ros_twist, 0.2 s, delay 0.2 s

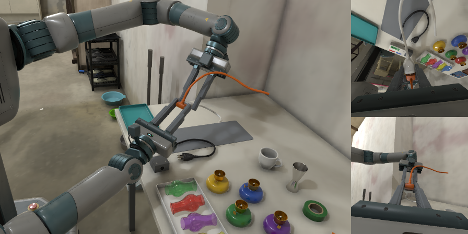R 548 358 211, 7 95 32, 99 -3 -11, 34. L 549 405 199, -10 -60 -79, 99 -2 -11, 37. Camera 901 -348 648, -40 76 -52, 86 50 8

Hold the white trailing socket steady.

right_twist: {linear: {x: 0.000, y: 0.032, z: -0.011}, angular: {x: 0.00, y: 0.00, z: 0.00}}
right_gripper: {position: 0.000}
left_twist: {linear: {x: 0.000, y: -0.013, z: 0.004}, angular: {x: 0.00, y: 0.00, z: 0.00}}
left_gripper: {position: 0.000}
